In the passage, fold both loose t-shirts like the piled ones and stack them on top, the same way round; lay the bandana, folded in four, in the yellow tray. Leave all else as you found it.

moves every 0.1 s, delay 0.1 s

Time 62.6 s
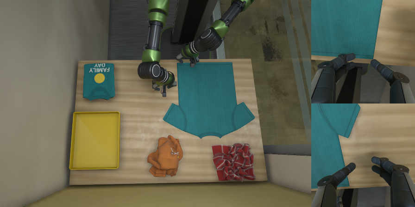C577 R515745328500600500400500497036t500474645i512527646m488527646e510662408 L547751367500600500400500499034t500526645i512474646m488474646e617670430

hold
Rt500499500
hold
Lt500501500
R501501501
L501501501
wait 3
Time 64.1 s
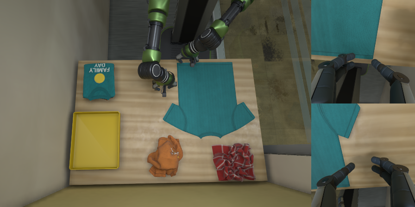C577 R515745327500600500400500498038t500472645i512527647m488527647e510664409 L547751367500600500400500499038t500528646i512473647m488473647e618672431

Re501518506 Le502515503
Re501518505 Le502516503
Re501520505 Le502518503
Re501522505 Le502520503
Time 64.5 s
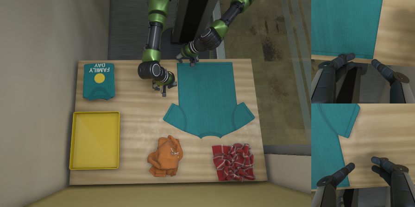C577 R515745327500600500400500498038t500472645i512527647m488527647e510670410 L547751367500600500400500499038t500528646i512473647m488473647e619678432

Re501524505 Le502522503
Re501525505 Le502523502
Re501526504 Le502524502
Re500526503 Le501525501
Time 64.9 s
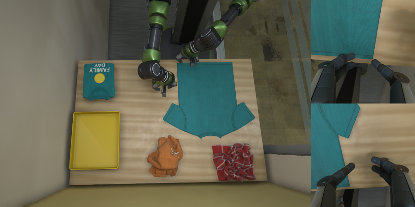C577 R515745328500600500400500498038t500472645i512527647m488527647e510677412 L547751367500600500400500499038t500528646i512473647m488473647e619684433

Re500526502 Le501525501
Re500526501 Le500525500
Re500525501 Le500525500
Re500525500 L500500501e499525499
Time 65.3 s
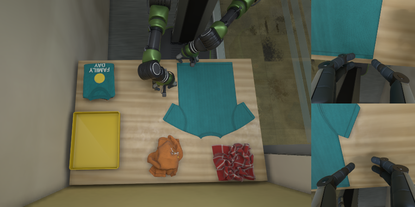C577 R515745328500600500400500498038t500472645i512527647m488527647e510688413 L547751367500600500400500499038t500528646i512473647m488473647e620695434

Re500525499 Le499525499
Re500525499 Le498525498
Re500524498 Le498525497
Re500524497 Le498525497
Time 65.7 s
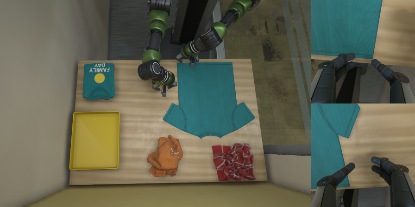C577 R515745328500600500400500498038t500472645i512527647m488527647e510695412 L547751367500600500400500499038t500528646i512473647m488473647e620702434

Re500524497 Le497525497
Re499524496 L501501501e497525496
Re499523496 Le496524496
Re499520496 Le496521496
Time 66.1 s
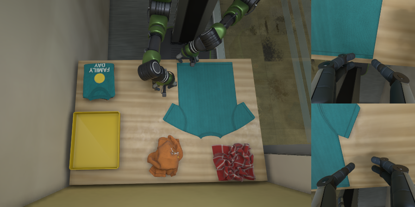C577 R515745328500600500400500498038t500472645i512527647m488527647e510704411 L547751367500600500400500499038t500528646i512473647m488473647e619711433

Re499516497 Le496517496
Re500513497 Le497514496
Re500511497 Le497511496
R501501501 L500502501
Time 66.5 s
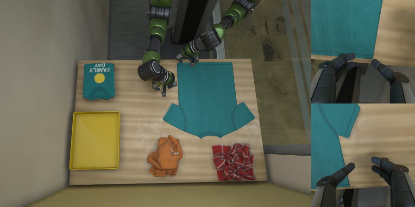C577 R515745328500600500400500498038t500472645i512527647m488527647e510710410 L547751367500600500400500499038t500528646i512473647m488473647e618718432

Re500507498 Le498507498
hold
R500502501
hold
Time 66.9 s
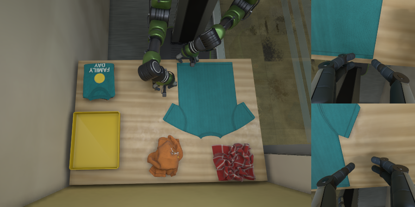C577 R515745328500600500400500498038t500472645i512527647m488527647e510713409 L547751367500600500400500499038t500528646i512473647m488473647e618721431

hold
hold
R502501496 L500501501
R504502491
R506503483 L499500501
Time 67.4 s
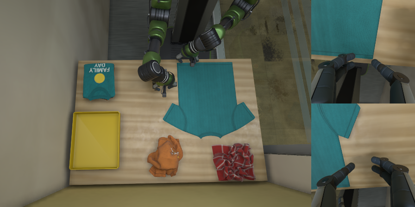C577 R516745326500600500400500498038t500472645i512527647m488527647e510712408 L547751367500600500400500499038t500528646i512473647m488473647e618721431

R507505477 L498500501
R509505470499501500500 L498500501
R510506466 L497500501
R511505463 L497499502501500500500
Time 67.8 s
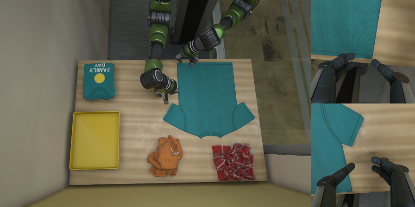C577 R519747316500600500400500499038t500472645i512527647m488527647e510708400 L546751367500600500400500499038t500528646i512473647m488473647e617721431

R511505463 L497499502
R511506463 L498499502
R511506464 L498499502
R510505466 L497499501
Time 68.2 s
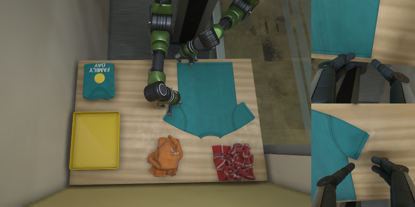C577 R522748304500600500400500499038t500472645i512527647m488527647e511702391 L545751367500600501400500499038t500528646i512473647m488473647e617721430

R509504470
R507504477 L498500501
R505503484
R503501492
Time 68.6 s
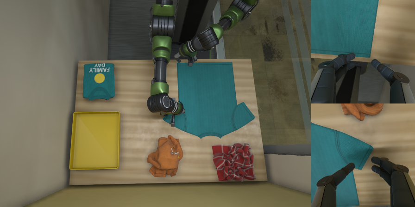C577 R525750294500600500400500499038t500472645i512527647m488527647e512692380 L544750367500600501400500499038t500528646i512473647m488473647e616721430

R502500497
R501500500
hold
hold
R500503501 L500503501
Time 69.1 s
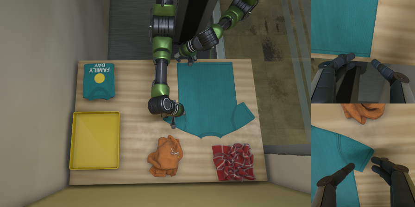C577 R526750292500600500400500499038t500472645i512527647m488527647e512690378 L544750368500600501400500499038t500528646i512473647m488473647e616721430

R500509501e500508499 L500509501e500509500
R500518501e500517499 L500518501e500518500
R500526501e500524499 L500526501e500525500
R500528501e500525499 L500528501e500526500
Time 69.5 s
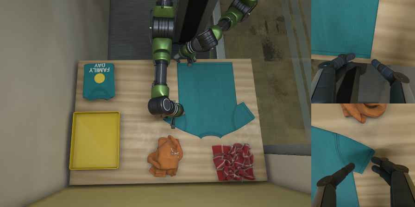C577 R526756292500600500400500499038t500472645i512527647m488527647e512695378 L544756368500600501400500499038t500528646i512473647m488473647e616726430

R500525500e500524499 L500525501e500525500
R501518501e500521500 L500518501e499521499
hold
hold
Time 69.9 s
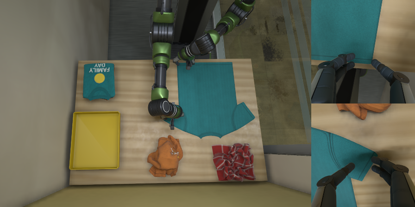C577 R526762292500600500400500499038t500472645i512527647m488527647e512701378 L544762368500600501400500499038t500528646i512473647m488473647e616732430

hold
hold
hold
R500502500 L501503501
R500503500 L502504501500500499500
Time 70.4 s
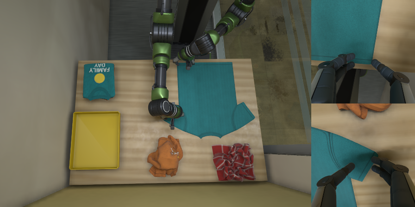C577 R526763292500600500400500499038t500472645i512527647m488527647e512702378 L544763368500600501400500499038t500528646i512473647m488473647e616733430

R500506501 L502507501
R500508501500500501500 L502508501499500498500
R500509501 L502510501
R500509500 L502509501499500498500
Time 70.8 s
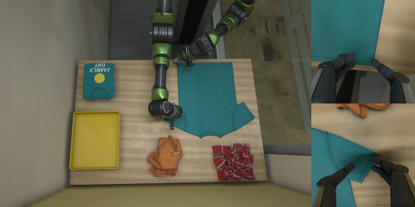C577 R526765292499600500400499499038t500472645i512527647m488527647e513702378 L545765368502600500400502499038t500528646i512473647m488473647e616733430

R500507500 L502508501
R500506501 L501506501500500499500
R500503501500500501500 L501504501
hold
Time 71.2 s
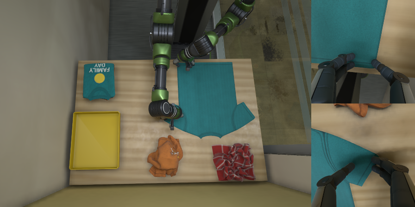C577 R526767292499600500400499499038t500472645i512527647m488527647e513702377 L545767368504600500400504499038t500528646i512473647m488473647e617733430

hold
hold
R500501501 L500501501
R500503501 L500502501
R500504501 L500503501
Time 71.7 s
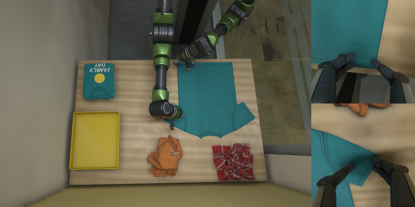C577 R526767292498600500400498499038t500472645i512527647m488527647e513702377 L545768368504600500400504499038t500528646i512473647m488473647e617733431

R500504501
R501504500 L500502501
R501504500 L501502501
R500505501 L501503501
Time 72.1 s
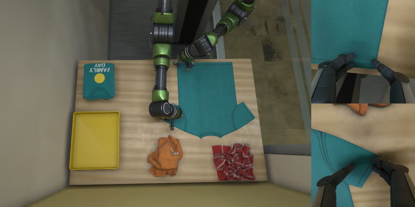C577 R526768292498600500400498499038t500472645i512527647m488527647e513701377 L545768368504600500400504499038t500528646i512473647m488473647e617733431

R500504501 L501504500
L500504500
hold
hold
Rt500499501
Li500500499m500500499
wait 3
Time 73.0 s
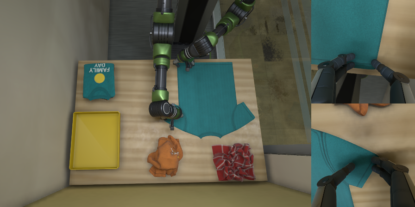C577 R526768292499600500400499499037t500472646i512527647m488527647e513701377 L545769368503600500400503499037t500528645i512473646m488473646e617733431

Rt500500501 Li500499500m500499500
R501503501t500505499i500496499m500496499 L501503500t500494499i500504500m500504500
R502503501t500510497i500492498m500492498 L502503500t500488496i500509498m500509498
R502504501t500517494i500487497m500487497 L503503500t500480493i500515496m500515496
R502503501t500520492i500484495m500484495 L503503501t500480492i500517495m500517495
R503502501500500500500t500516494i500486496m500487496 L503502501t500486495
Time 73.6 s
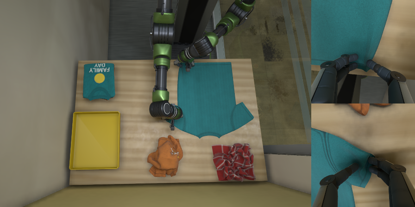C577 R526769292498600500400498499016t500485642i512518644m488518644e513701377 L546769368503600500400503499012t500513640i512483644m488483644e617733431

R503502501t500509498i500491498m500491498 Lt500494499i500507499m500507499
Rt500501502i500497501m500497501 L503502501t500500503i500502501m500502501
R502502501t500498503i500500502m500500502 L503502501t500502504i500500502m500500502
R503503501t500497503i500501502m500501502 L503503501t500503503i500499502m500499502
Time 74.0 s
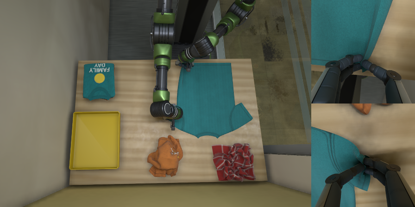C577 R527769292498600500400498499000t500494640i512509643m488509643e513701377 L547769368503600500400503499000t500506640i512491643m488491643e618733431

R503504501t500497503i500502502 L503503501
R503505501t500496503i500502502m500502502 L503503501t500503502i500498502m500498502
R503505501t500498501i500501501m500501501 L503504500t500502502
R503505501t500500501i500499501m500499501 L503504500t500499501i500500501m500500501
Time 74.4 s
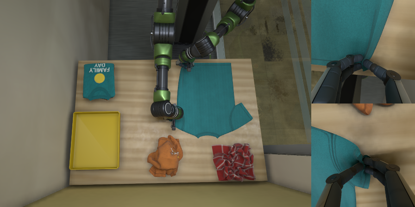C577 R528769292498600500400498499001t500492642i512510644m488510644e514701377 L548769368503600500400503499001t500509642i512491644m488491644e618733432

R503504501t500502500i500498500m500498500 L504504500t500497499i500502500m500502500
R503504501t500507497i500494498m500494498 L504504500t500493497i500505499m500505499
R503504501t500511495i500490497m500490497 L504503500t500491496i500506498m500506498
R503504501t500511494i500490496m500489496 L504503500t500487494i500509497m500509497
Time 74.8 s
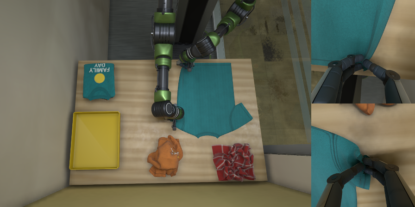C577 R528769292498600500400498499000t500495642i512508644m488508644e514701377 L548769368503600500400503499000t500507642i512494644m488493644e618734432

R503503501t500512494i500489496m500489496 L504503501t500486493i500510496m500510496
R504503502t500513493i500489495m500488495 L504503501t500485493m500511496
Lt500485492i500510495m500511495
R503504502t500514493i500489495
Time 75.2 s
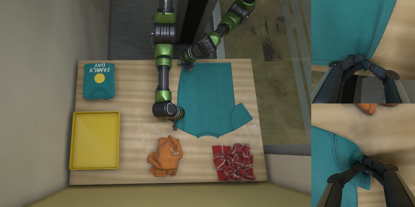C577 R529769292498600500400498499000t500495641i512507644m488507644e514701377 L549769368503600500400503499000t500506642i512494644m488494644e619734433

Lt500485492i500511495
L502504501
hold
Ri500488495
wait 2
R501502501 L501503500
R501501501 L501502500
R502498502 L502500501
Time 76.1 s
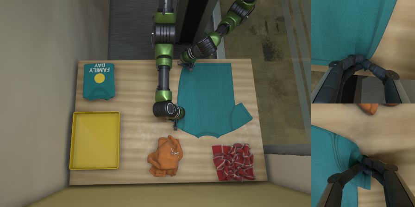C577 R530769292498600500400498499000t500495642i512507644m488507644e515701377 L549769368503600500400503499000t500506642i512494644m488494644e619734433

R502495502 L502499501
R502492502m500488495 L501497501500500501500
R502490501500500499500 L500496501
R502490501 L500495501
